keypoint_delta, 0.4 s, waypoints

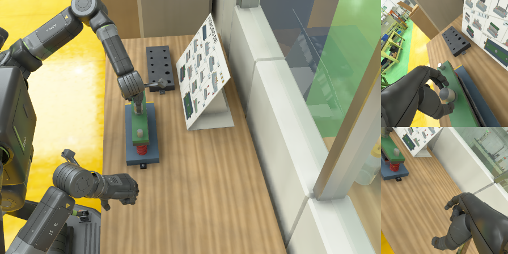R -179 944 581, 0 100 0, 85 0 53, 47, tips 15 4 124, 15 90 125, 6 43 74, -10 40 66, -21 39 60. L -177 1003 1016, 0 100 0, 18 0 -98, 38, tips 16 -20 124, 24 -73 125, 6 -73 125, -10 -40 66, -21 -39 60. Base. Camera 1163, 1 74 67, 100 -1 0

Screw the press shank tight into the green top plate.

R501500498494500501502500505t500500500i500500500m500500500r500500500l500500500 L500500499498500506500500494t499496500i500505500m500504500r500501498l501500500 B500500500
